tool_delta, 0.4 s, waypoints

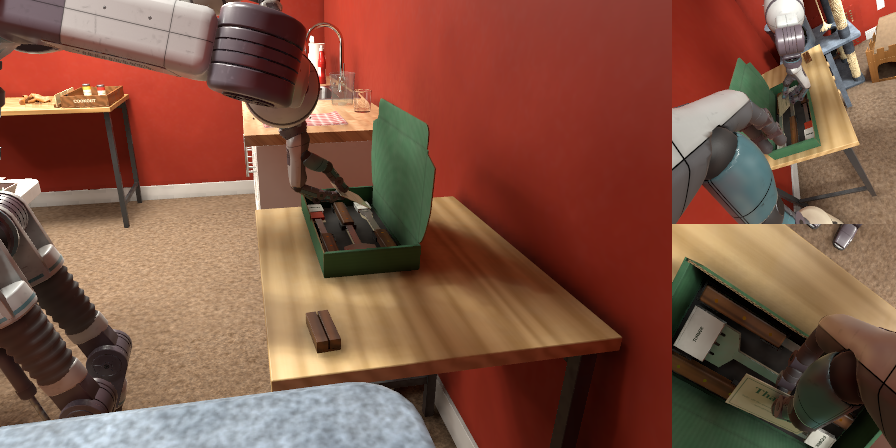R 5 382 1125, 84 53 15, -52 85 -9, 0, tips 21 49 153, 29 65 155, 5 68 154. L -185 121 1552, 0 100 0, -43 0 90, 93, tips 22 -1 153, 30 -115 155, 5 -115 155. Base. Camera 502, 0 38 92, 100 1 0

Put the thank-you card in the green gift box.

R502525546500500500500t501506498i500496499m500498499 L499499500500500500499t500501500i500500500m500499500 B500500500
